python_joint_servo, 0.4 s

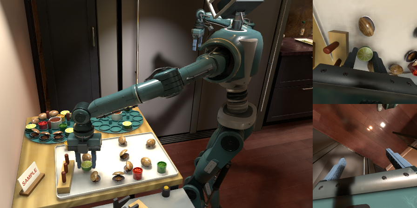R joints 44 97 -29 114 -79 102 -159, 324 -451 258, 0 0 -100, 0 100 0, 110. L joints 89 77 -116 55 -74 68 -88, 379 666 40, -1 1 -100, -89 -46 0, 41. Torso joints 454. Base. Camera -159 1307 671, 36 -83 -42, -91 -41 4
right.servo_j([0.770, 1.691, -0.509, 1.992, -1.380, 1.775, -2.773])
right.gripper.move(0.110)
left.servo_j([1.545, 1.344, -2.029, 0.957, -1.295, 1.180, -1.529])
left.gripper.move(0.041)
torso.move(0.454)
base.move(0.000, 0.000, 0.000)

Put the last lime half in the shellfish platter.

right.servo_j([0.770, 1.689, -0.508, 1.991, -1.382, 1.777, -2.773])
left.servo_j([1.706, 1.379, -1.952, 1.128, -1.447, 1.368, -1.334])
left.gripper.move(0.038)
